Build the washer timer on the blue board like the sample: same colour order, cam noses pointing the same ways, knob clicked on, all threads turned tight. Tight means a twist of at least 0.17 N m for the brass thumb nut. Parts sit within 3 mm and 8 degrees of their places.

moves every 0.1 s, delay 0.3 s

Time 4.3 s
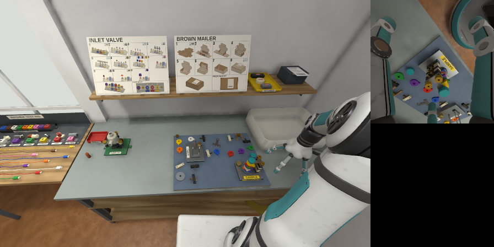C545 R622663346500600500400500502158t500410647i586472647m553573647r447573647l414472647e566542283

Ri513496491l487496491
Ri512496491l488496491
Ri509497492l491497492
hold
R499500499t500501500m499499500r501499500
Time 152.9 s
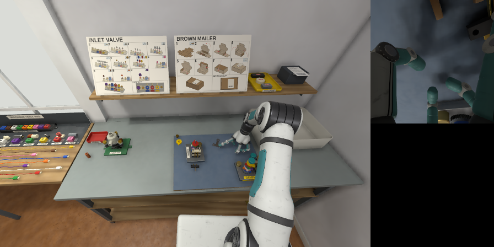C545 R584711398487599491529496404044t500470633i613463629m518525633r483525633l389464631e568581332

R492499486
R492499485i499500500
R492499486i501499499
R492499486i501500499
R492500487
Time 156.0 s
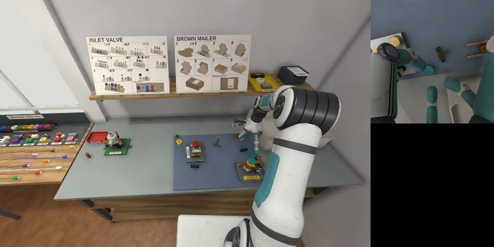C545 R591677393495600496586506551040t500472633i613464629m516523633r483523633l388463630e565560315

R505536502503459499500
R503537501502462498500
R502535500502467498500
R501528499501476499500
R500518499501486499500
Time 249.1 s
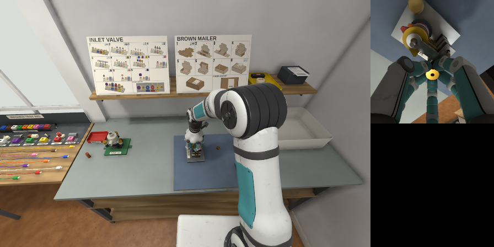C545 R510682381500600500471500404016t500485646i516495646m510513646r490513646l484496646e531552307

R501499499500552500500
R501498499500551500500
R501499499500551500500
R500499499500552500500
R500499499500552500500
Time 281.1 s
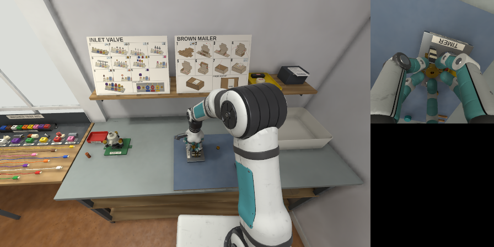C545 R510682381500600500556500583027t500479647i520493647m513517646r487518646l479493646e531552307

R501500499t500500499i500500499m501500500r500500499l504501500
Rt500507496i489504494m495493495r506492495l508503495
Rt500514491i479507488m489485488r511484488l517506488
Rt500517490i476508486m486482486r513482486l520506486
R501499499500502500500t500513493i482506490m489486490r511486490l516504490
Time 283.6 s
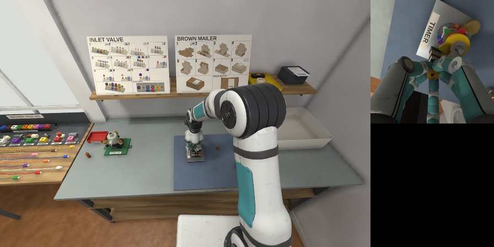C545 R510683381500600500587500451016t500485646i514494646m512511646r493515646l486494645e531552308

R502499497500503499500t501517490i482515486m476488484r506473483l523504485
R502499497500514499500
R502498497500526500500
R501499497500532500500t501517490i483515487m475489484r505472483l524503485
R501499497500531500500t501516490i484516487m475490484r504471483l525501485
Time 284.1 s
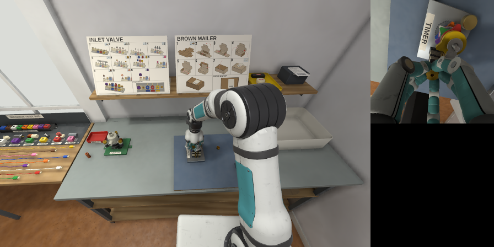C545 R510683381500600500581500442016t500485646i513494646m512511646r493516646l485495645e531552308

R501499497500520500500t501516490r503471482l525500484
Rt501516490i485517487r503470482l526500484
Rt501517490m481486485r502470482
Rt501517490i484518487m485484486
Rt501513493i486511490m489488490r504477487l519502489
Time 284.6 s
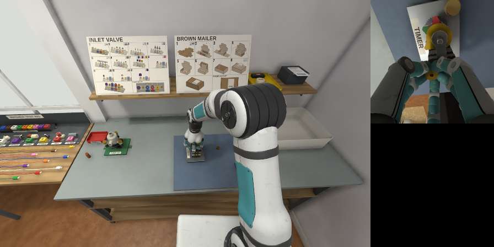C545 R510683381500600500549500413015t500485646i512493646m507514645r494516646l483496646e531552308

R500498498t500505498i496505497m496496497r501492497l507500497
Rt500500499i500500499m500501500r500501500l499500500
R500497498t500500499i501500500r499500500
R500496498500501500500t500499500r499500500
R501493498i500501499m499500499r499500499l499499499
R501490498t500498500i502501499m500502499r498502499l497499500
R501489498t500496499i503500499l497498500
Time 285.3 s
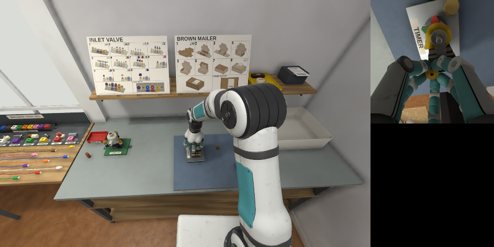C545 R510682381500600500548500412020t500483647i515492646m506517646r493517647l482496646e531552307

R501490499i505500500m502502500r498501500
Rt500497500i504500501m504500501r497500501
Ri503501501m505500502l500499501
R501499499r497500501l500499501
Rm503500501r498500500
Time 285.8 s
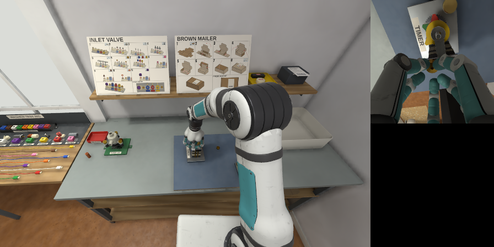C545 R510678381500600500547500412025t500479646i517492645m507519645r491519646l480494646e532550305

R502498499500499500500t500498500i503500500m503501500r498501500l498499500
R508497501500495500500t500495500i506498500m504504500r497504500l495499500
R515495505500489500500t500492500i509497500m506507500r495507500l492498500
R524497508500478500500t500490500i510497500m507509500r493508500l490497500
R531500511500468500500t500491500i509497500m506508500r494508500l491497500
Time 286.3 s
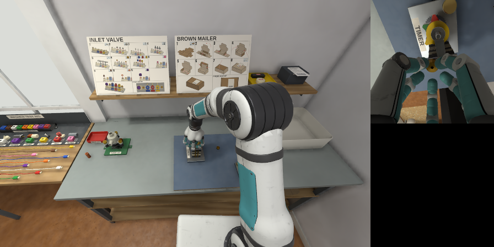C545 R510678381500600500548500412029t500478646i520493646m512518647r487518647l479493647e532550305

R533503512500463500500t500494500
R531504511500460500500
R529506509500458500500l498499500
R528507509500457500500
R527509509500457500500
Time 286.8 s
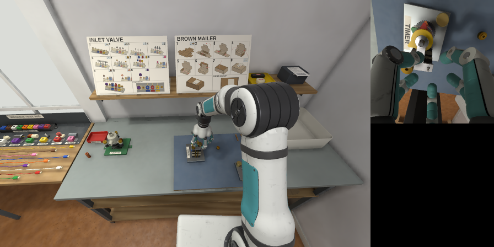C545 R523677386500600500581500442053t500465646i532489646m520528647r480528647l468490647e536551308

R526512508500457500500
R524515508501457500500
R522518507501458500500
R520521506500458500500
R518524506500459500500
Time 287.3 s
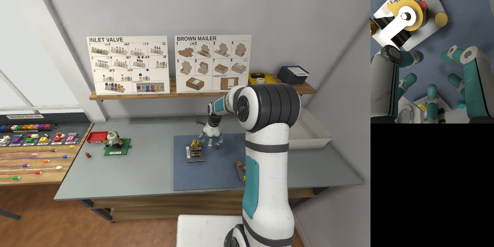C545 R537682391500600499599500517056t500464647i534489646m521529647r479529647l466489647e542555313

R513528504500462500500
R509529502500467500500
R506524500500476500500
R503518499501485500500
R501509499501492500500
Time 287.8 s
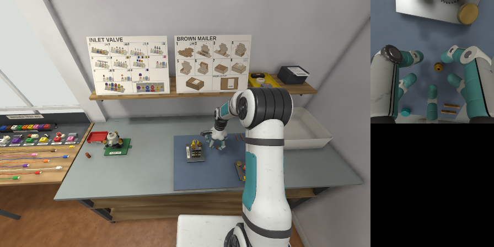C545 R547695395500600499560500580056t500464647i534489646m521529647r479529647l466489647e546562321

hold
hold
hold
R501502500
R502506500
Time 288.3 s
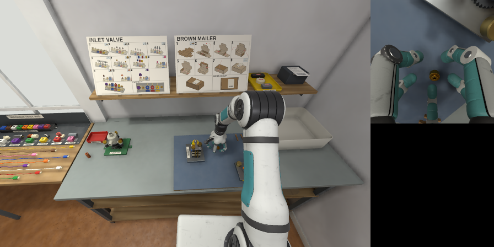C545 R548704396500600500536500593056t500464647i534489646m521529647r479529647l466489647e546567326

R502507500
R501507499
R501506499
R501504499
hold
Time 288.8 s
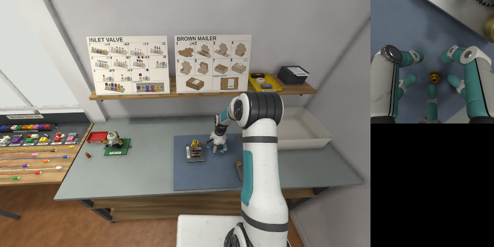C545 R548706396500600500537500593056t500464647i534489646m521529647r479529647l466489647e546568327

hold
R502501498
R504500498
R505500497r499502501
R506499496r497502501
R507499496
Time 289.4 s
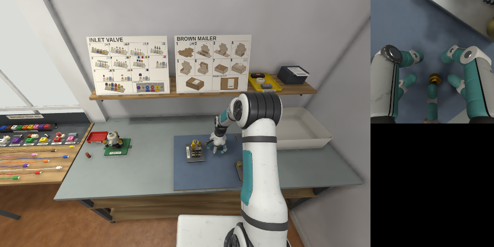C545 R549708396500600500537500593055t500464647i534489646m521529647r480528646l466489647e547569328

R507499496
R507499497
R506500497r500499500
R506500497
R507499496
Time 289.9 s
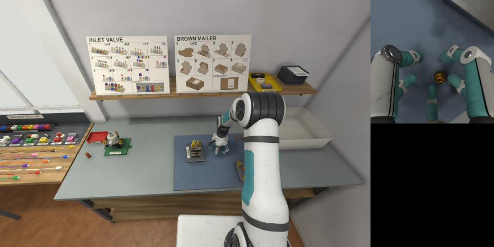C545 R552708394500600500537500593056t500464647i534489646m521529647r478530647l466489647e548569327

R507498496
R507498497
R505499498
hold
hold
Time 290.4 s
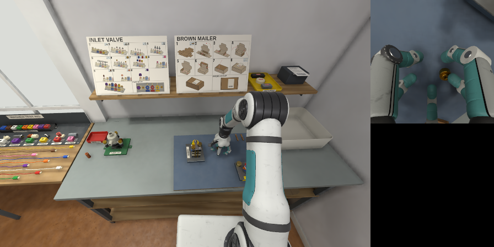C545 R555708393500600500537500593056t500464647i534489646m521529647r478529647l466489647e550568326

hold
R500496499500501500500t500496500i504499500m502503500r498503500l497499500
R501493500500503500500t500495500i505498500m503504500r498504500l495499500
R501493503500513500500r498504500
R501494507500525500500
R501496510500534500500
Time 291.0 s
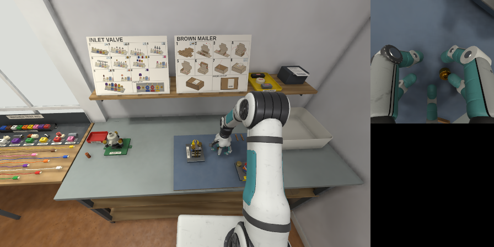C545 R556707393500600500537500593057t500463647i534489646m521530647r478529647l465489647e550568326

R501498511500538500500
R502499511500539500500
R502499511501540500500
R502500511501541500500
R501500511500540500500
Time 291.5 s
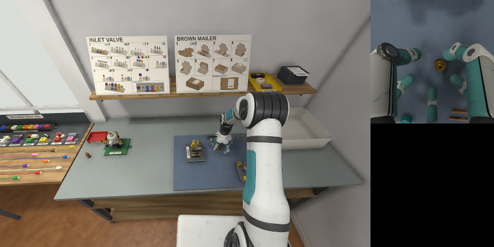C545 R556705398500600499580500560066t500459647i539487646m524533647r476533647l461488647e550569328

R501501511500540500500
R501501511500539500500
R501502509500532500500
R501502506501523500500
R501501502501512500500
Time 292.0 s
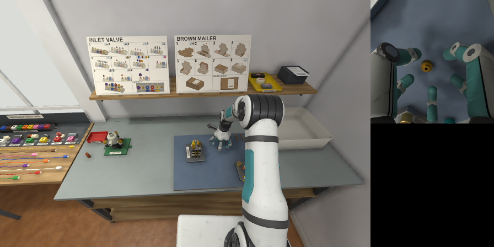C545 R556706404500600500599500489066t500459647i539487646m524533647r476533647l461488647e550574331

hold
hold
R501503499500500500500
R501508499
R501510499
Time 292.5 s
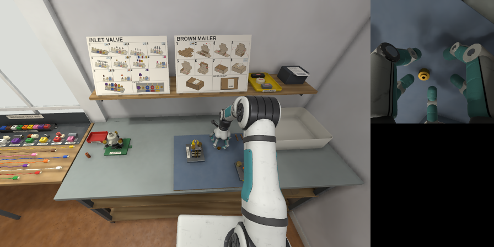C545 R556706407500600500592500461066t500459647i539487646m524533647r476533647l461488647e551575332

R501509499
R500505498
hold
R500499499
hold
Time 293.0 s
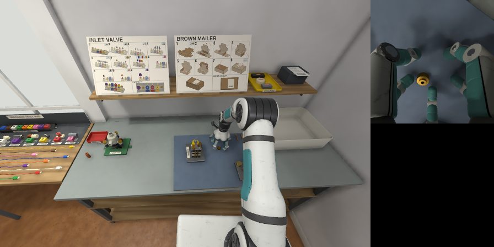C545 R557710407500600500592500461066t500459647i539487646m524533647r476533647l461488647e551577333

Rr502497501l504501501
Rl503501501
R501499499l503501501
Rr502497501l503501501
Rr502497501l503500501
Rl503500501
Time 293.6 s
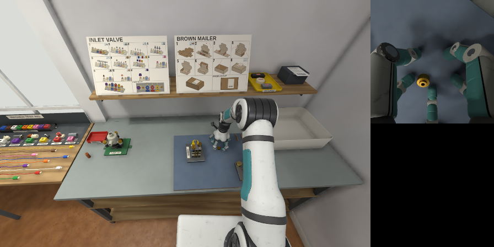C545 R556711407500600500592500461064t500459647i539487646m524533647r477532647l463488648e551578333

Rr502497500l504500501
Rr503496500
Rr503496499
Rr503496499l504500500
Rr503495499
Rr503496499
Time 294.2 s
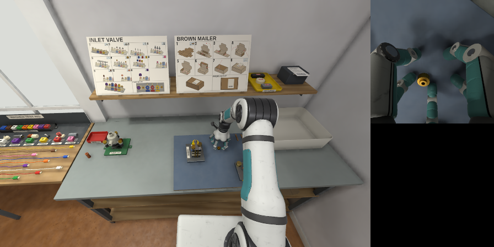C545 R556711407500600500592500461061t500459647i539487646m524533647r481527648l464488650e551578333

Rr503496499
Rr503496499
hold
Rt500502500i498501500m499498500r494508499l503501496
Rt500505500i496502500m497496500r493509500l503501497
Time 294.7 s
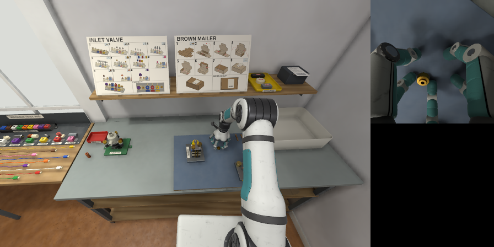C545 R557711407500600499592500461056t500459647i539487646m524533647r485521647l464488650e551578334

Rm497496500r494508500
Rt500504500i496501500m497496500
Rt500502499i497501499m498497499r501498499l504501498
Rt500506498i491503497m494492497r506492497l510503496
Rt500501500i499500500m500499500r500501500l499500500
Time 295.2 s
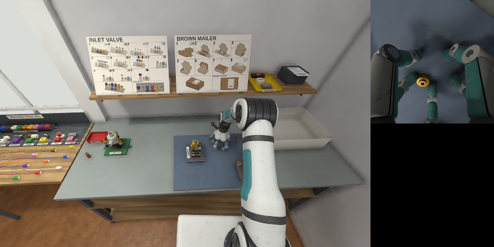C545 R557711407500600500592500461055t500463647i536489646m522530647r481527647l467489647e551578333

Ri501500501m501501501r498503501
Rr496504502l494499502
Rr498502501
Rl499500500
Rt500502500i499500500m498498500r502498500l503501500
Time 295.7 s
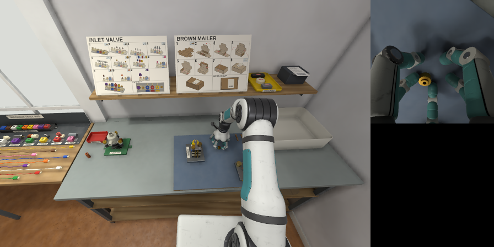C545 R557711407500600500592500461049t500467646i531490646m519526646r482526646l469490646e551578333

Rt500504500i496501500m497496500r503496500l505502500
Rt500504500r503496500
Ri496501501
Rt500502499i497501499m497497498r503496498l505501498
Rt500506498i492503497m494492496r506491496l510503496
Rt500510496i486504493m491487493r509486493l516505493
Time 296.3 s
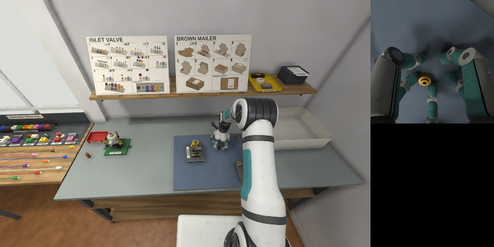C545 R557711407500600500592500461045t500469646i530490646m518525647r482525647l470490647e551578333

Rt500510495i486504493m491488493r509486492l515506492
Rt500495502i505498503m505506503r494503502l494502502
Rt500492504r491506504l490501504
Rr489507504l488501504
Rr492503503l492502503
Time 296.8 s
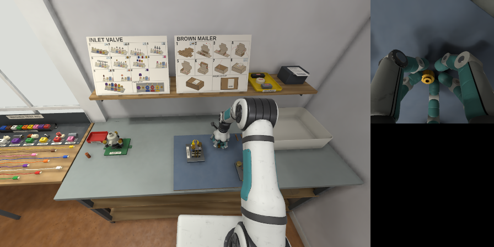C545 R557711407500600500592500461023t500479642i517494641m509513641r492519643l481489643e551578333

Rm501502501r497500500l498502500
Ri501500500r501498499l502501499
R501497499
R501495499
R501494499r501499500
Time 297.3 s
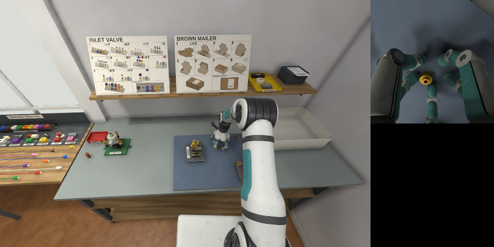C545 R557711407500600500592500461044t500471646i527491647m517523646r480525647l469491647e551578333

R500493499
Rl501500500
hold
R501499499
hold
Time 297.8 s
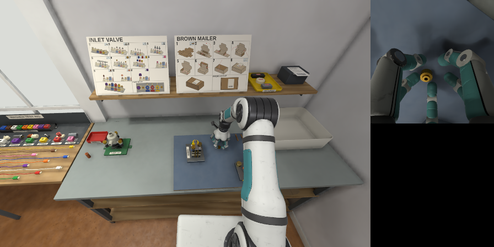C545 R557709407500600500592500461042t500471647i527491646m517524646r482524647l472491646e551576332

Rt500505501i497501500m498497500r498503499l497499499
Rt500506500
Rt500506500l496499500
Rt500506500i497501501m498497501r497504501l495498501
Rt500506500i497501501r497505501l495498501
Rt500506499i497501500m498497500l495498500
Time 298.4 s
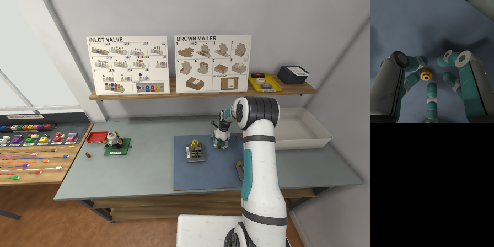C545 R557709407500600500592500461039t500476647i525492646m516521646r481525646l470490646e551576332

Rt500506499i496502499m497496499r497504500l495499500
Rt500506499i495502499m497496499r497504500l496499500
Rt500506499m497496499
Rt500507498i495501499m497496499
Rt500508497i495501498m497496498
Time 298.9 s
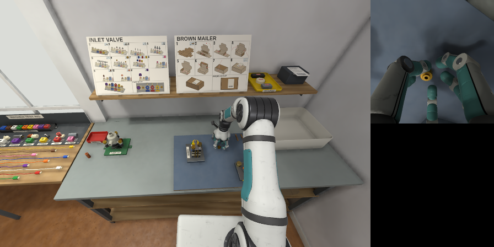C545 R557709407500600500592500461034t500485646i521493647m513518647r478531647l464488646e551576332

Rt500508497i495502498m497496498
Rt500508496i495502498m497496498
Rt500497501i506498502m504506502r508490501l511504501
R501499500t500477504i511496502m507510502r509488500l514504500
R501499501499500500500t500474505i513495502m509512502r506492500l509503500
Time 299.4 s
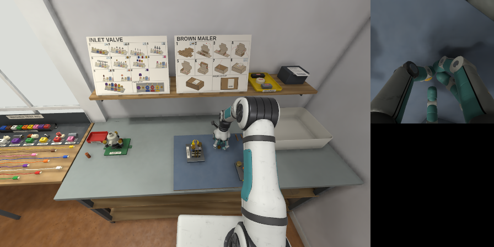C545 R557709407500600500592500461024t500496643i514496645m509512645r476533647l462488646e551576332

R501500502t500477502i513495500m508511500r500499499l500500499
R501501502499500500500t500485500i512496500m507510500r496505499l493498499
R501502501t500491500r496505500l494498500
R501501501499500500500
R501501501
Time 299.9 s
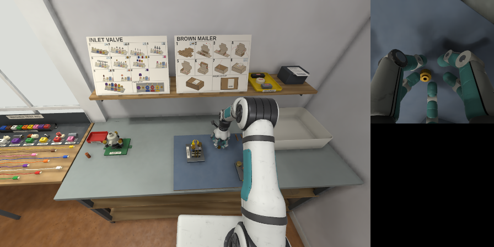C545 R557709408500600499592499461044t500470646i528491646m517524646r482525647l471491647e551577333

R501502500
R501503499
R501502499
R500501500
R500500500
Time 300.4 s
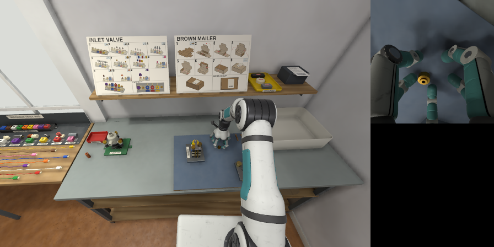C545 R557710408500600497592499461056t500464647i534489647m521529646r479529647l466489647e551579334

hold
R501499499
hold
hold
hold
R501498499
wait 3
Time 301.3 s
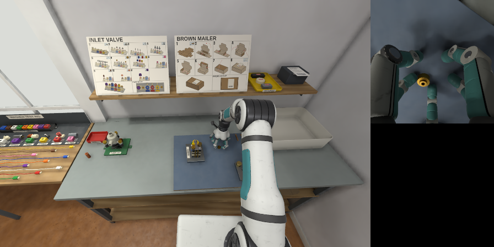C545 R557711409500600497592499461056t500464647i534489647m521529646r479529647l466489647e551580334

Rr501498500l502501500
R500499499
hold
Rr501499500l502500500
Rr501499500l502500500
Rr501499500
Rr501499500l502501500
Rr501499500
Rr501499500
Rr501499500l502501500
Rr501498500
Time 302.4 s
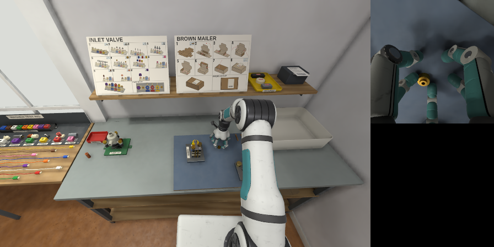C545 R557711409500600497592499461054t500464647i534489647m521529646r481526647l470490647e551580334

hold
Rr501498500l502501500
R501498499
R501496499
R501494499l501501500
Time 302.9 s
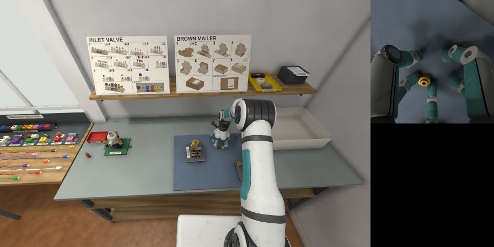C545 R557711409500600497592499461053t500464647i534489647m521529646r482525647l471490647e551580334

R500494499
R500496499
hold
hold
R501498498503500500500
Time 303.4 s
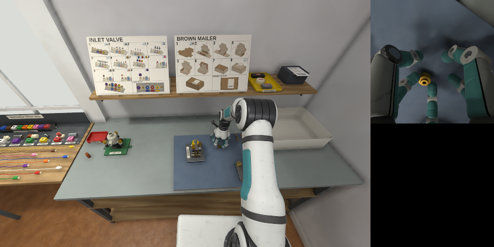C545 R557709409500600498592499461052t500464647i534489647m521529646r482525647l472490647e551579334

R501497497506500500500
R500496496509500500500
R500496495512500499500
R500495495515500499500
R500495494517500499500
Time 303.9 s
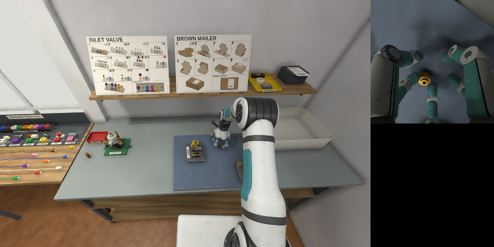C545 R557708408500600502592500461052t500464647i534489647m521529646r482525647l472490647e551576332

R500495493518500498500
R500495493518500498500
R500496493518500499500
R501497492518500499500
R501497492519500498500
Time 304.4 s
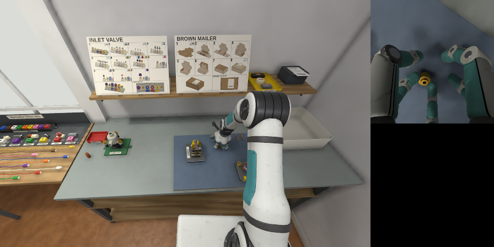C545 R557706407503596529592509462052t500464647i534489647m521529646r482524647l472491647e550567325

R500497492519500498500
R500497492519500498500
R500498492519500499500
R500499492519500499500
R500500493518500499500
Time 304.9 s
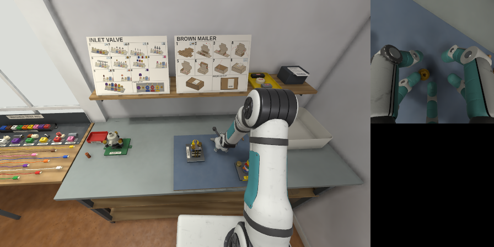C545 R557705404505580560593518467052t500464647i534489647m521529646r483524647l473491647e550563322

R500500494517500498500
R500501493516500498500
R500501493514500499500
R500501494512500499500
R501502496510500499500
